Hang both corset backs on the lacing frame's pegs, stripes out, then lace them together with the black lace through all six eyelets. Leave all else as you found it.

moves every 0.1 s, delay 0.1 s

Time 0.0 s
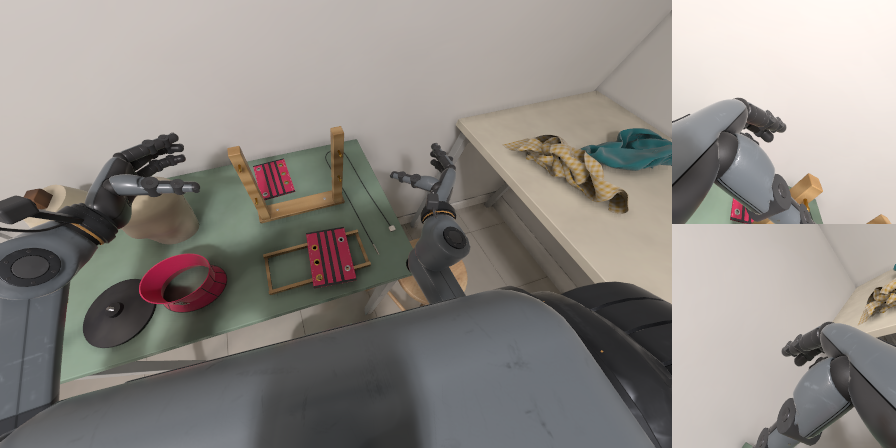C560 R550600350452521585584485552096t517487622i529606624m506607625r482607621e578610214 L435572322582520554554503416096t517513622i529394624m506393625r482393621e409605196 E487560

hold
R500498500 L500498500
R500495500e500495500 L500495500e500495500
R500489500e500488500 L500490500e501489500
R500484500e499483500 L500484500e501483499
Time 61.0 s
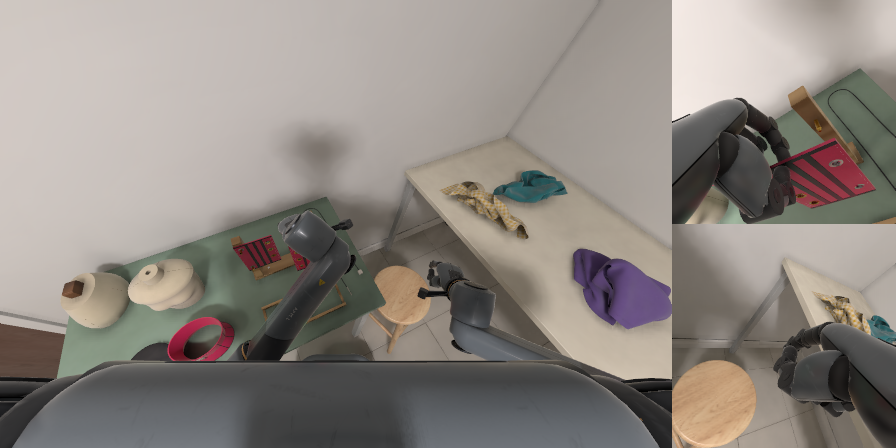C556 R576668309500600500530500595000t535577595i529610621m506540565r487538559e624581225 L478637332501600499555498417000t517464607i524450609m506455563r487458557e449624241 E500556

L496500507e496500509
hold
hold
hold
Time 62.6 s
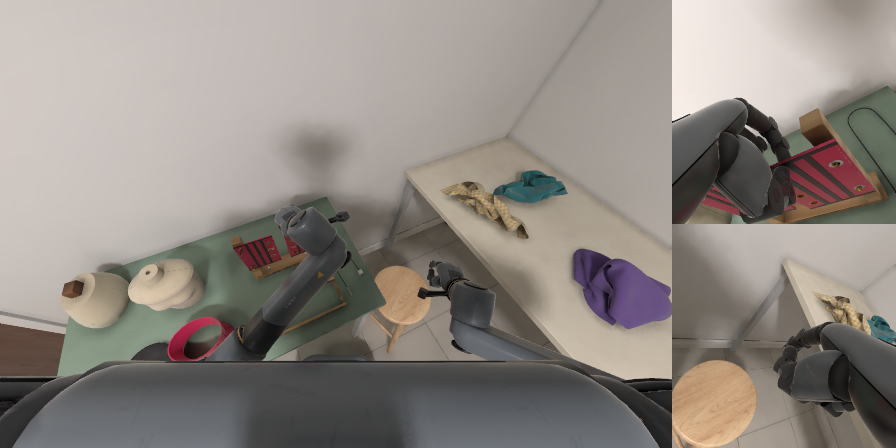C556 R576668309500600500530500595000t535577595i529610621m506540565r487538559e624581225 L474638340494599512561513422000t517464607i524450609m506455563r487458557e442624245 E500556

L498501505503500501500e490498506
Le493499504
hold
hold
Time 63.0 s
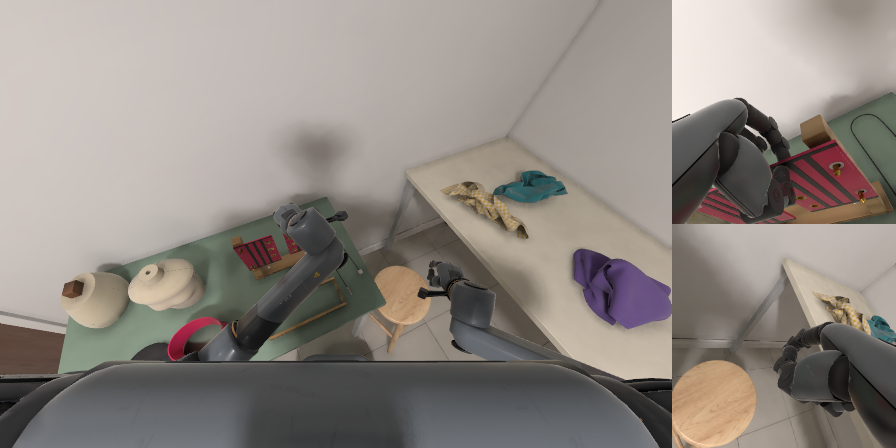C556 R576668309500600500530500595000t535577595i529610621m506540565r487538559e624581225 L473638342493599515561516423000t516464607i524450609m506455563r487458557e439623247 E500556

hold
Rt500493507m500500501
Rt497473522i500498501m500501503r500500502 L499499500500500501500
Rt490439530i500497502m500501505r500501504
Rt485428522i499496502m500503508r500501505 L500500500
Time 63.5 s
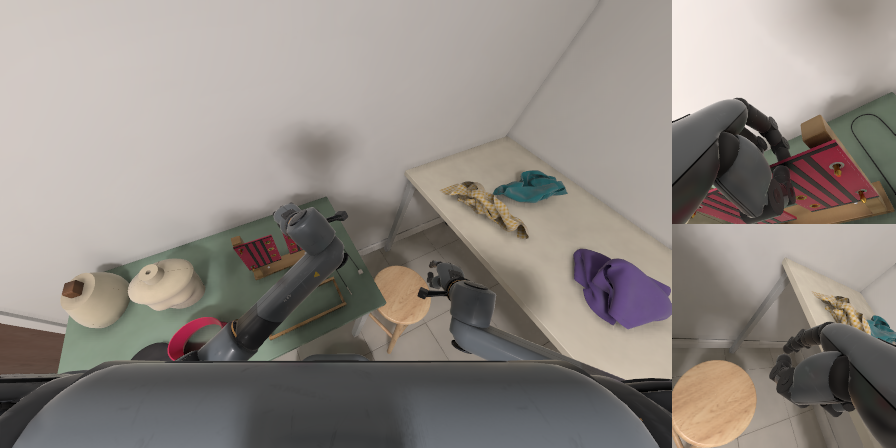C556 R576668309500600500530500595006t533552616i529608622m506541567r487538561e624581225 L473638342492599515561517423000t516464607i524450609m506455563r487458557e439623247 E500556

Rt485440508m500502506r500501505
Rt490462496i500498501m500502505r500502504
hold
Rm500501502
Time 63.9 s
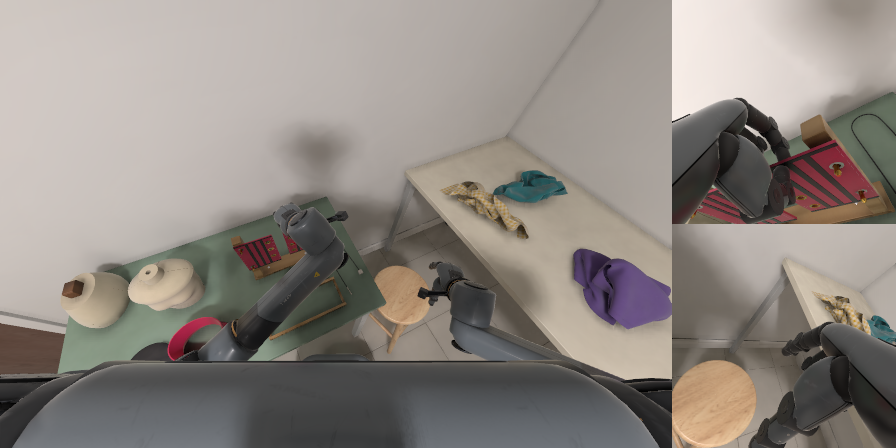C556 R576668309500600500530500595068t518490623i529606624m506543574r487540566e624581225 L473638342492599515561517423000t516464607i524450609m506455563r487458557e439623247 E500556

Rt499497499
Rt499507501i500497501 Lt503489495i499511492
Rt499513501i499492501 Lt501496498i500504497
Rt500516498i499489501 Lt500501500i500499500
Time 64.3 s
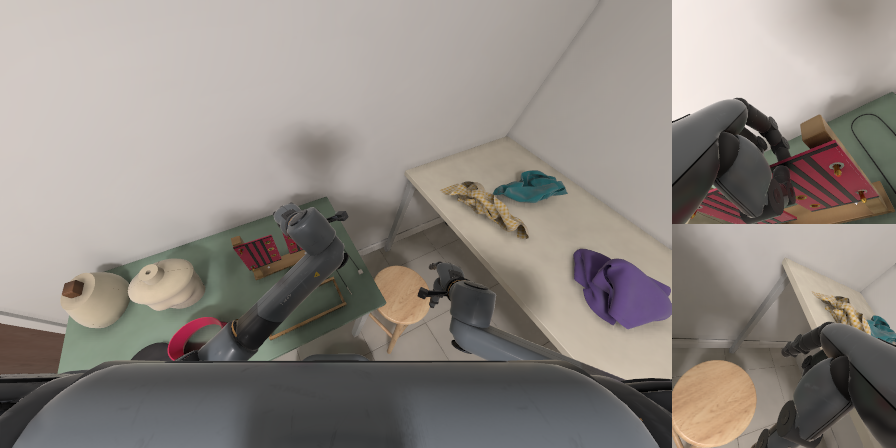C556 R576668309500600500530500595061t517495623i529602625m506544575r487540567e624581225 L473638342492599515561517423000t516464607i524450609m506455563r487458557e439623247 E500556

Rt500513493i499488500 Lt500502500
Rt500513486i499488494 Lt500502500i500498500
Rt500512487i499488489 Lt500503500i500497500
Rt500511491i499488485 Lt501505500i501493500m500500502r500501501
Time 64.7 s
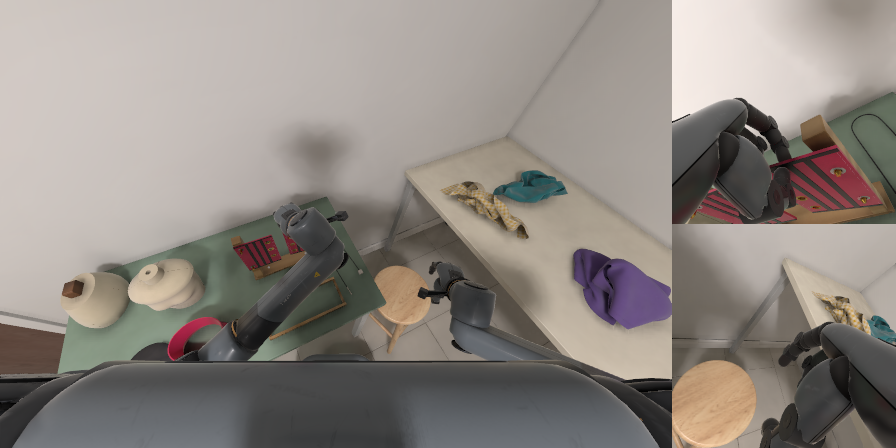C556 R576668309500600500530500595034t517513611i527584620m506544575r487540567e624581225 L473638342492599515561517423000t516466607i524447609m506455563r487458557e439623247 E500556

Rt500511496i499490489 Lt501510500i501487500m500501506r500501505
Rt500510499i499490495 Lt500510501i501487500m500502507
Rt500511500i499490499 Lt500505500m500501507r500501506
Rt500508500i499488500 Lt501500500m500500505r500501505
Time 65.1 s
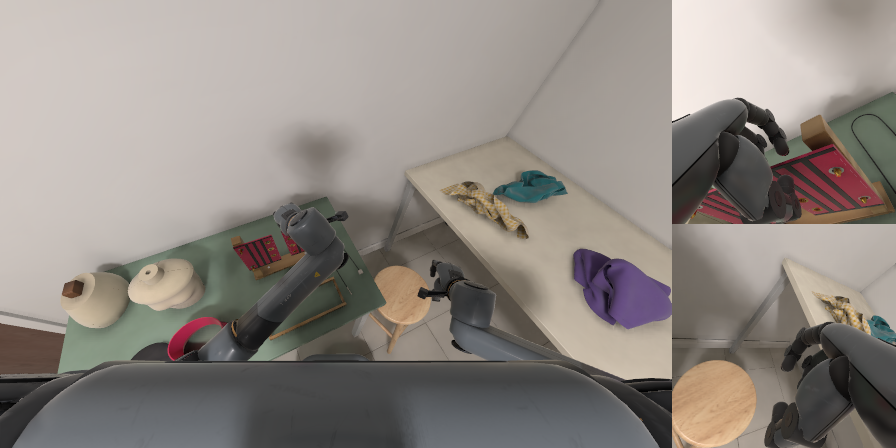C556 R576668309500600500530500595015t517526608i526571609m506544575r487540567e624581225 L473638342492599515561517423014t517476608i526434609m506457571r487459562e439623247 E500556

Ri499495500 Lt501499500m500499504
Rt500503500i499495500 Lr500500502
Rt501494499i500497498m500500499 Lr500500501
Rt501502497i499489495m500500497r500500498
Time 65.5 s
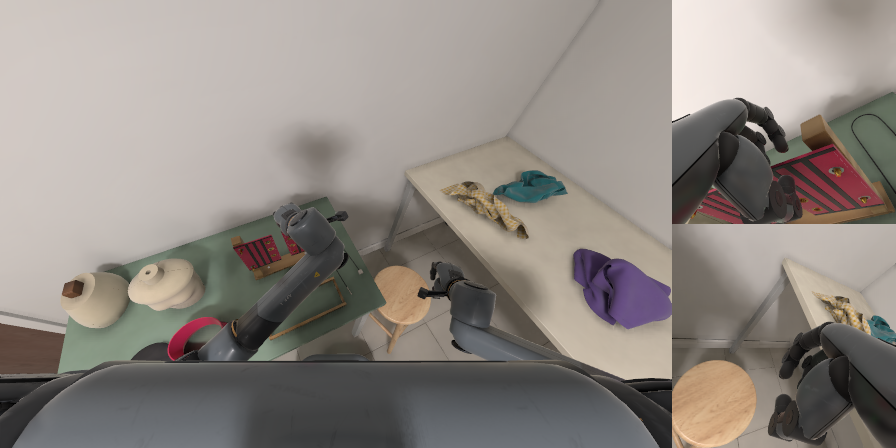C556 R576668309500600500530500595006t517530608i525563609m506544575r487540567e624581225 L473638342492599515561517423014t517475608i526433609m506456574r487460566e439623247 E500556

Rt500499500i500498500m500500499r500499500
Rt500502501i500501502m500500501r500500501
Rt499499501i500503502r500500501
Rt501506497i500494497m500500499r500501498
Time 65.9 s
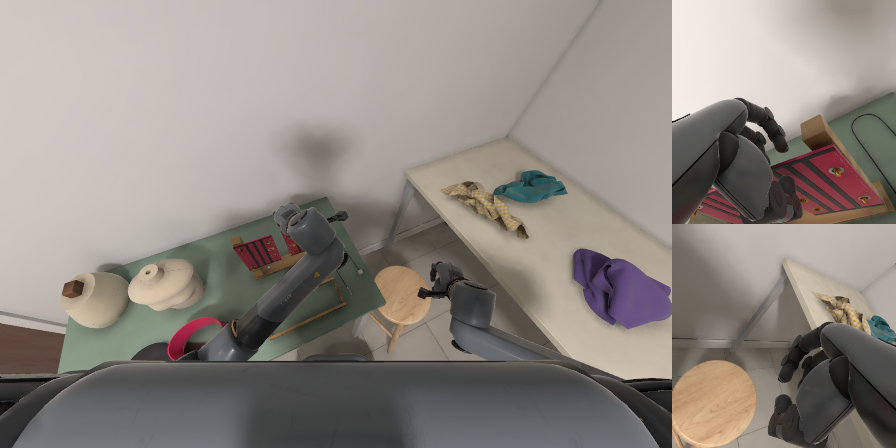C556 R576668309500600500530500595005t517530608i525560609m506544575r487540567e624581225 L473638342492599515561517423014t517475608i526433609m506456574r487460566e439623247 E500556

Rt500501500i500501500m500500501r500501500
Rm500500501r500500501 L500499500
Rm500500501 L500494500500500499500
L500486500
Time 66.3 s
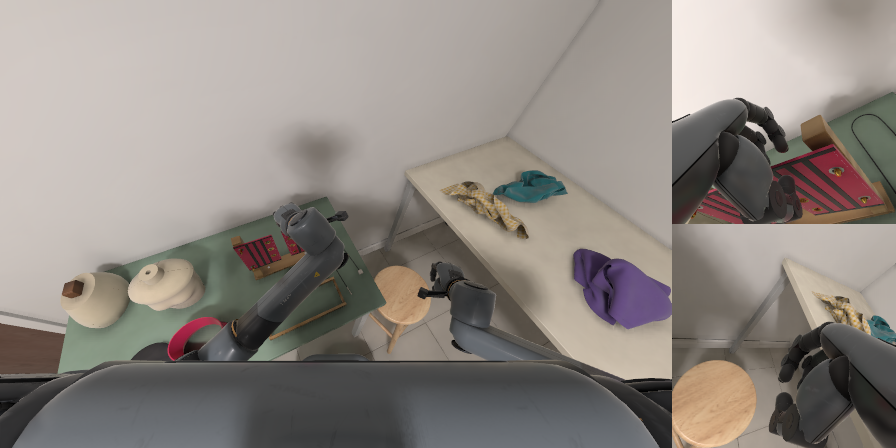C556 R576668309500600500530500595004t517532607i525561609m506544575r487541567e624581225 L473637342492599515561516423014t517475608i526433609m506456574r487460566e439623247 E500556

L500477500500501500500
L500472500500503502500
L501474499498509504500
L502480497497514506500
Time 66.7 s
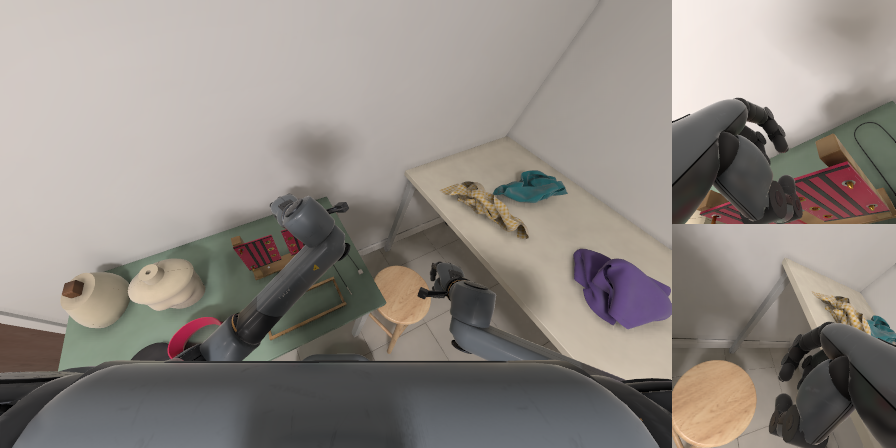C556 R576668309500600500530500595005t517531607i525561609m506544575r487540567e624581225 L474626341491599515556517419014t517475608i526433609m506456574r487460566e440623251 E500556

L502487496497516508500
L503490496497516508500
L504491496497516508500
L504491496498517509500e485495507
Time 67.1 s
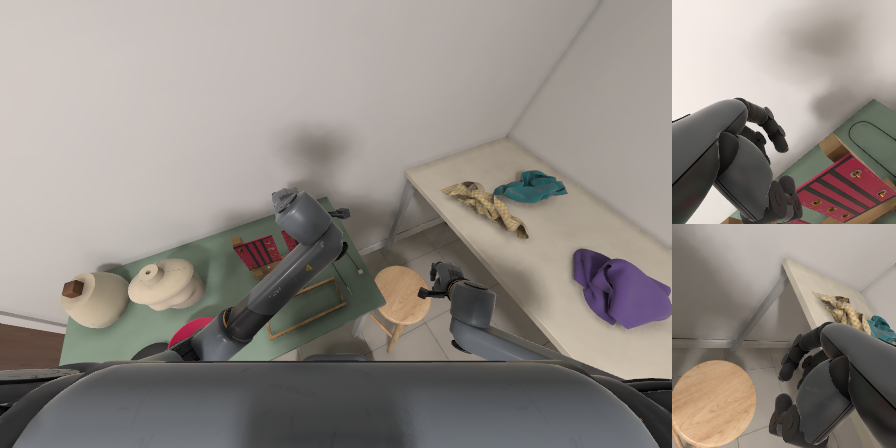C556 R576668309500600500530500595005t517531607i525561609m506544575r487540567e624581225 L475621340482597513533519407014t517475608i526433609m506456574r487460566e435622254 E500556

L503492497498516509500e484495508
L503492497498516509500
L503492496498516509500
L504491495498516509500
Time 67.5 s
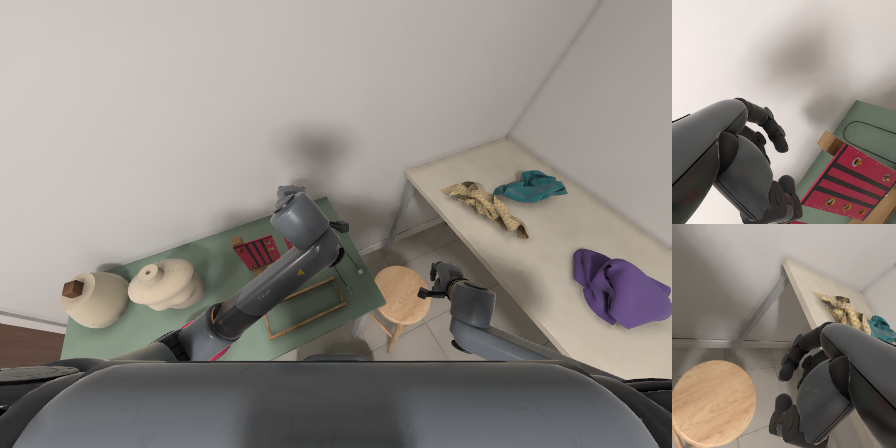C556 R576668309500600500530500595005t517531607i525561609m506544575r487540567e624581225 L476618338472595516507519402014t517475608i526433609m506456574r487460566e429619257 E500556

L504491495498516509500
L503492496498515509500
L503492496498515510500
L503492496499515509500
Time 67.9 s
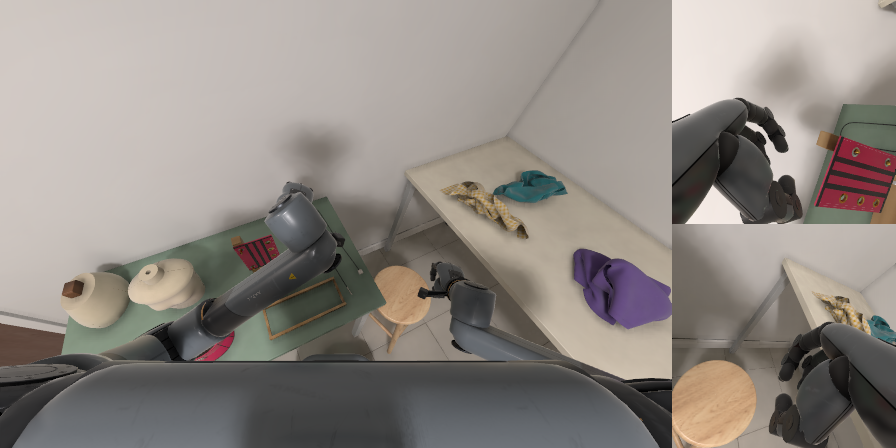C556 R576668309500600500530500595005t517531607i525561609m506544575r487540567e624581225 L477614336462590521481515403014t517475608i526433609m506456574r487460566e424617260 E500556

L502494497499511507500
L501496498499508505500
L501498499
hold
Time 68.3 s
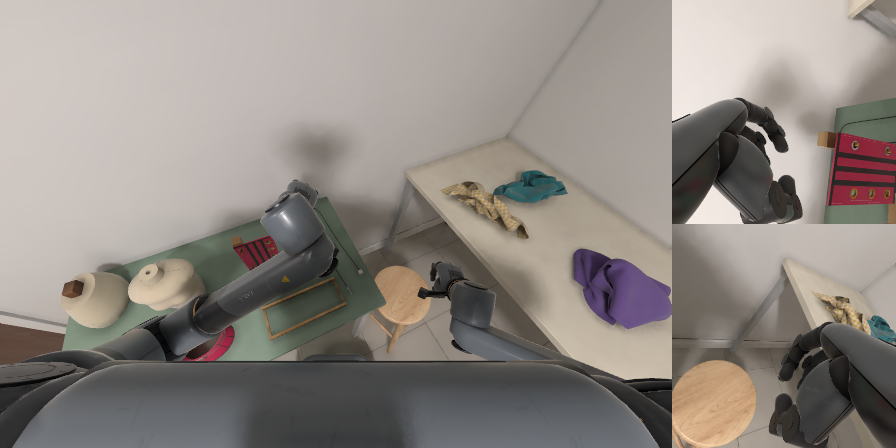C556 R576668309500600500530500595005t517531607i525561609m506544575r487540567e624581225 L478612336458587525468512406014t517475608i526433609m506456574r487460566e422616262 E500556

L500500500500500500500
hold
B500500501
B500500507
B500500520
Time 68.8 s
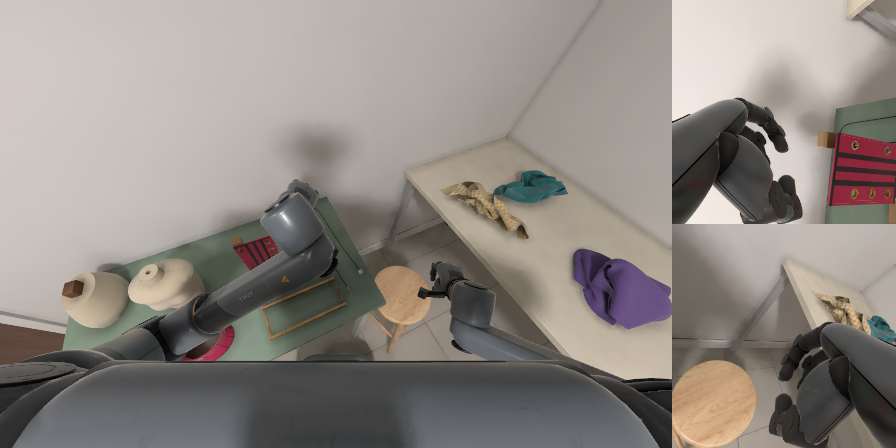C556 R576668309500600500530500595005t517531607i525561609m506544575r487540567e624581225 L478612336458587525468512406014t517475608i526433609m506456574r487460566e422616262 E500556

B500500536
R499500501 B500500550
R498500501 L498500500 B500500561
L498500500 B500500568
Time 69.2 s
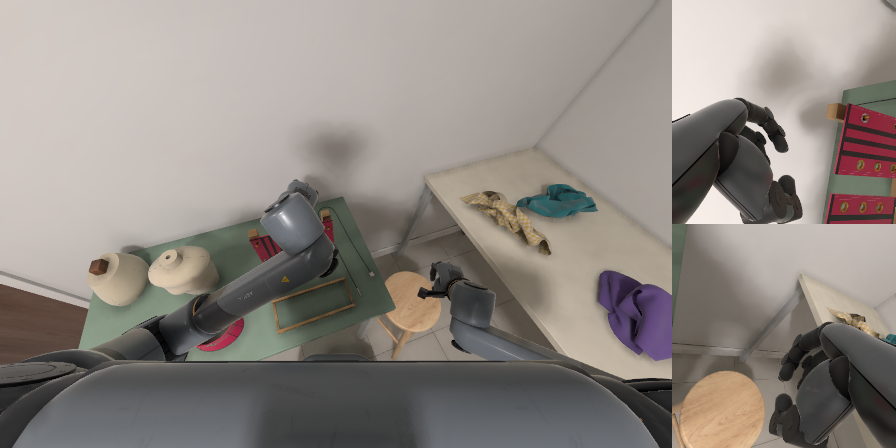C556 R576668309500600500530500595005t517531607i525561609m506544575r487540567e624582225 L478612336458587525468512406014t517475608i526433609m506456574r487460566e422616262 E500556

B500500573
L499500499 B500500574
B500500575
B500500571
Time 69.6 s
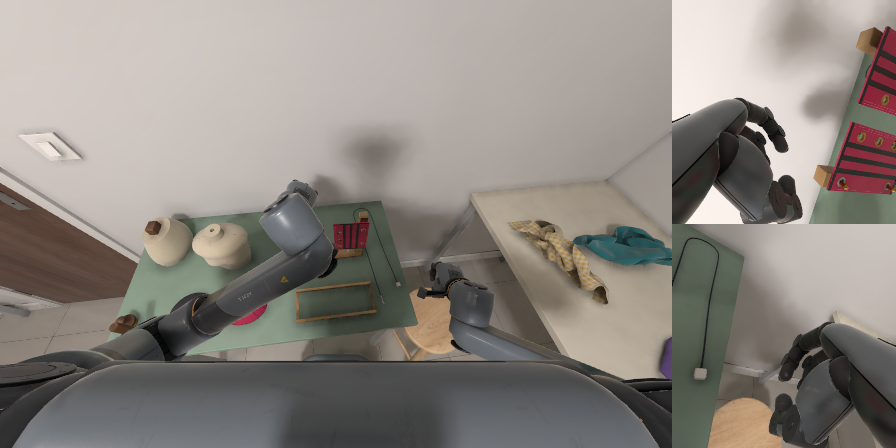C556 R576668309500600499530500595005t517531607i525561609m506544575r487540567e624582225 L477612335458587525468512406014t517475608i526433609m506456574r487460566e422616261 E500556

B500500564
B500500554
L501500500 B500500542
B500500528
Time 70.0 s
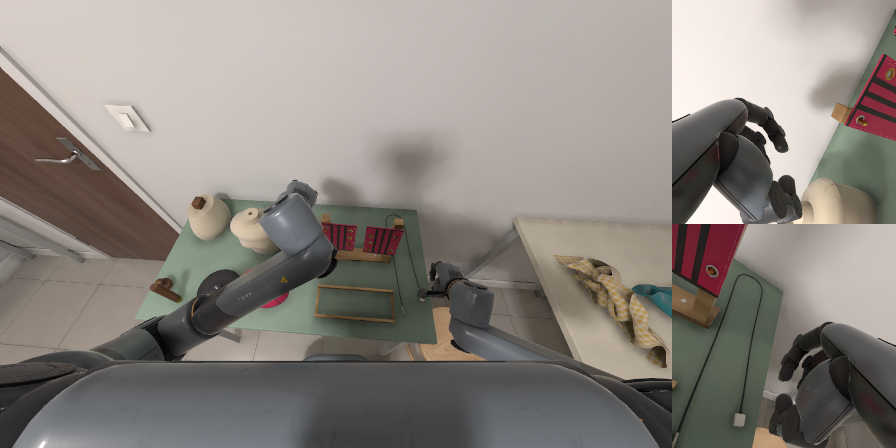C556 R576668309500600499531501595005t517531607i525561609m506544575r487540567e624582225 L477612335458587525468512406014t517475608i526433609m506456574r487460566e422616261 E500556

B500500514
R501500499 L502500500
hold
hold
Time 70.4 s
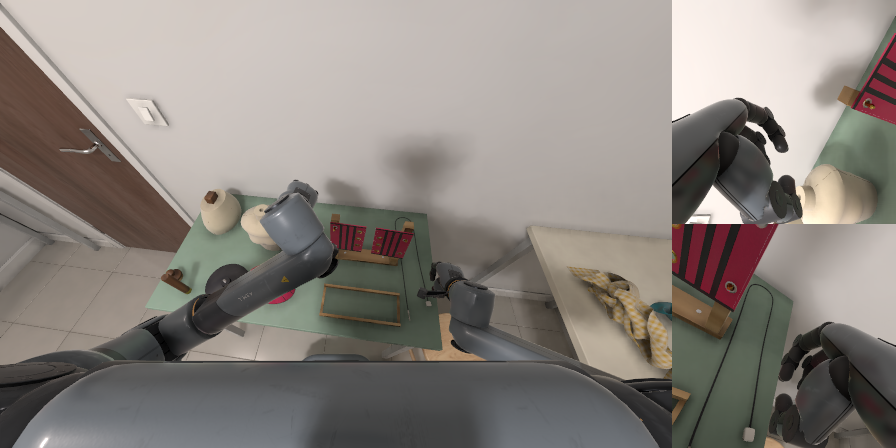C556 R576668309500600499530500595005t517531607i525561609m506544575r487540567e624582225 L478612336458587525468512406014t517475608i526433609m506456574r487460566e422616261 E500556

hold
hold
hold
Lt499503505i500495507
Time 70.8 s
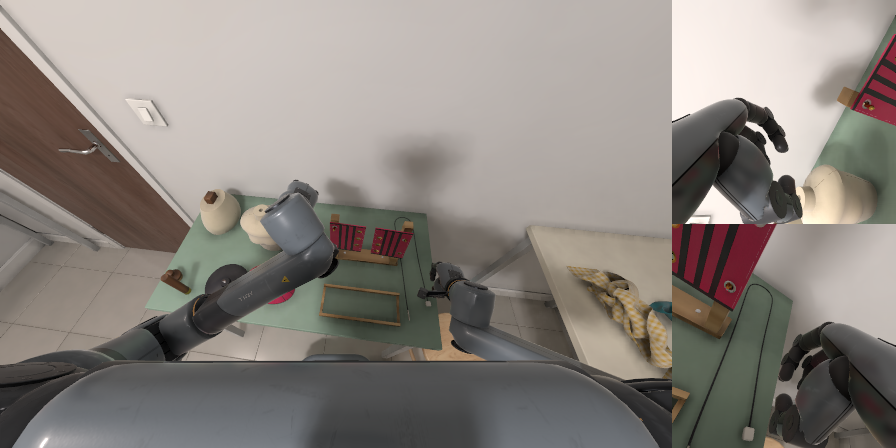C556 R576668309500600500530500595005t517531607i525561609m506544575r487540567e624581225 L478612336458587525468512406014t517475608i526433609m506456574r487460566e422616261 E500556

Lt499515514i501482515
Lt500527515i503469514
Lt500531509i502473507
Lt501523501i502481499
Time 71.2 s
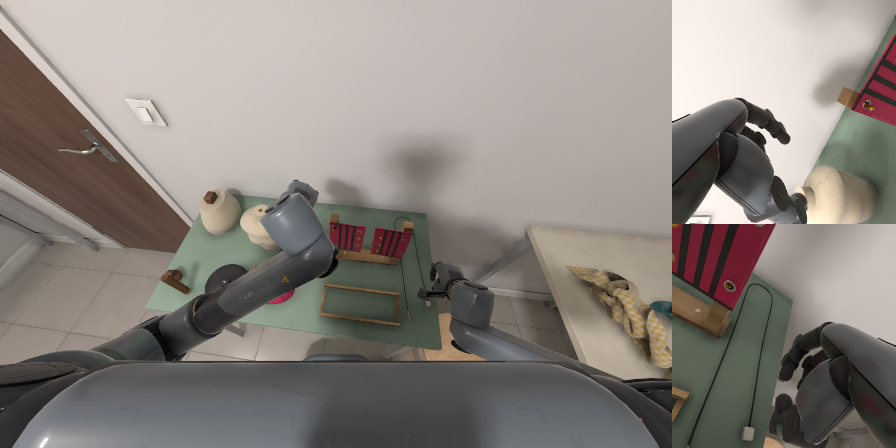C556 R576668309500600500530500595005t517531607i525561609m506544575r487540567e624581225 L478612336458587525468512406054t517500624i528403625m506456574r487460566e422616261 E500556

hold
Lt500506498
Lt500503499i500499500
hold
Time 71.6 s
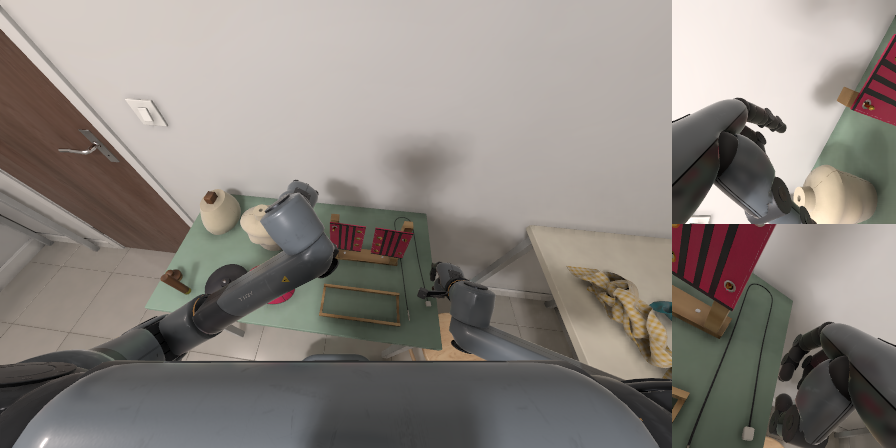C556 R576668309500600500530500595005t517531607i525561609m506544575r487540567e624581225 L478612336458587525468512406071t517513622i529394623m506456574r487460566e422616261 E500556

R498502497 Lt500489502i499510502
R493507491500502500500 Lt500483502i499512501
R487514483500504500500 Lt500483502i499511501
R483519477500505500500 Lt500487500i499510499
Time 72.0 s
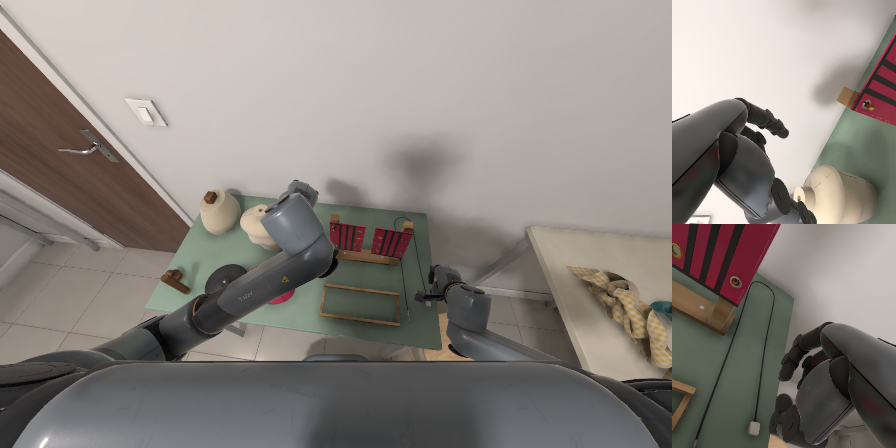C556 R573671305500600499533501594005t517531607i525561609m506544575r487540567e622585222 L478612336458587525468512406051t517498624i528406625m506456574r487460566e422616261 E500556

R480521474500506500500 Lt500488500i499512500
R479521474501507500500 Lt500486500i499511500
R479522474501506500500e482519486 Lt500487500i499513500
R480522474500506500500 Lt500490500i499512500
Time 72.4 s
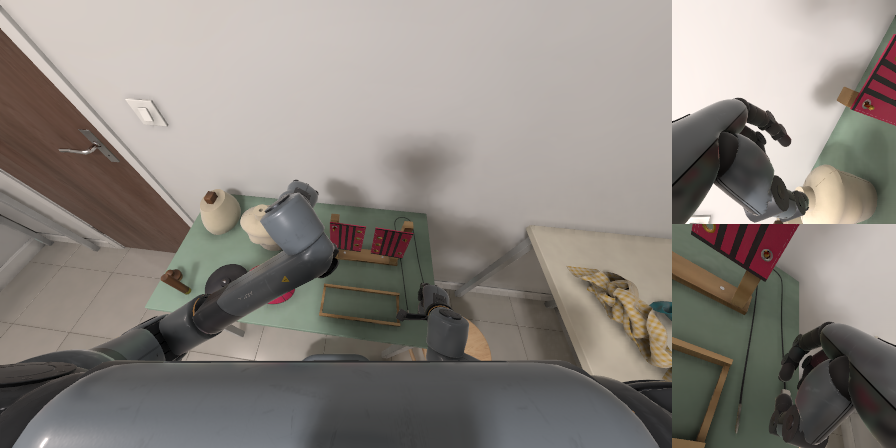C556 R565681294500600500542500591005t517531607i525561609m506544575r487540567e614594216 L478612336458587525468512406028t517483624i527420625m506456574r487460566e422616262 E500556

R483521477500505500500 Lt500493500i499512500
R488519484500503500500 Lt500494500i499512500
R494518491500502500500 Lt500492500i499511500
R497517497 Lt500497500i500506500
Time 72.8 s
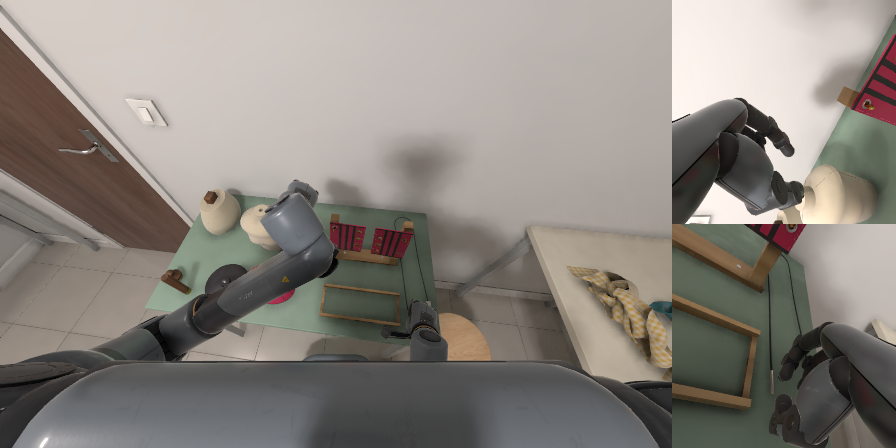C556 R560689287500600500547500588005t517531607i525561609m506544575r487540567e608599212 L478612336458587525468512406012t517474624i525435625m506456574r487460566e422616262 E500556

R499513500 Lt500496500i500503500
R500507500
Lt500495499i499506499
Lt500498500i500501500
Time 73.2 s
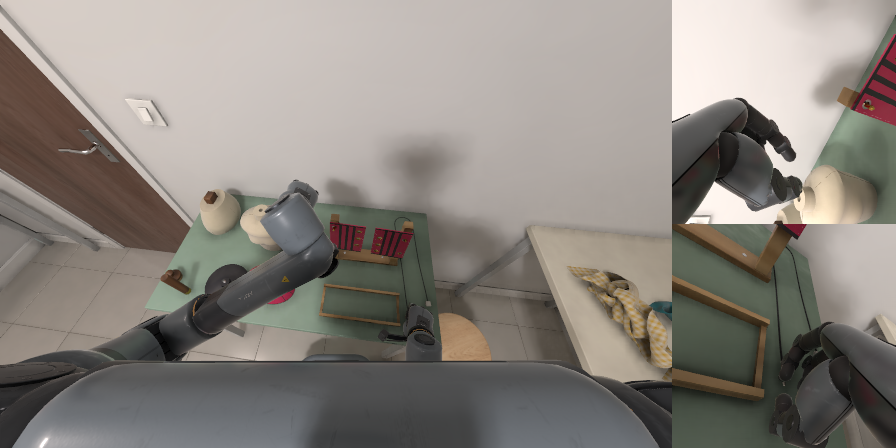C556 R559693286500600500547500588005t517531607i525561609m506544575r487540567e606601212 L478612336458587525468512406006t517470624i525439625m506456574r487460566e422616261 E500556

Lt500498500
hold
R500502501
R500504501
R500505500
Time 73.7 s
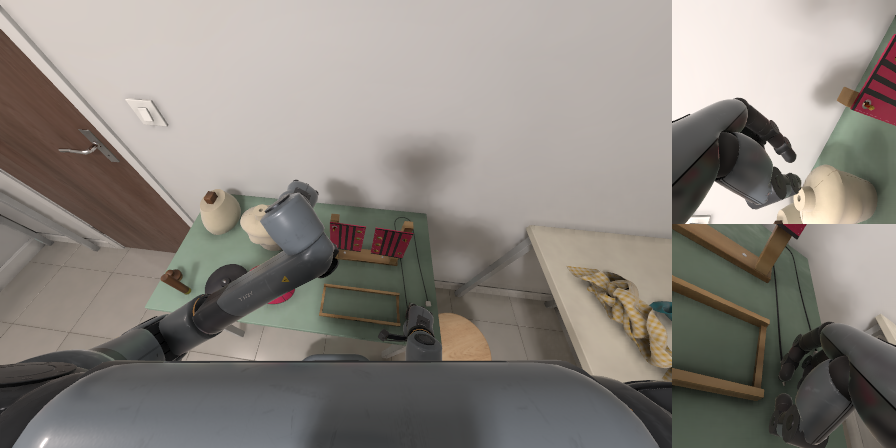C556 R559693287500600500547500588005t517531607i525561609m506544575r487540567e606601212 L478612336458587525468512406004t517468624i525439625m506456574r487460566e422616261 E500556

R500505500
R500504500
R500504500
R500505500
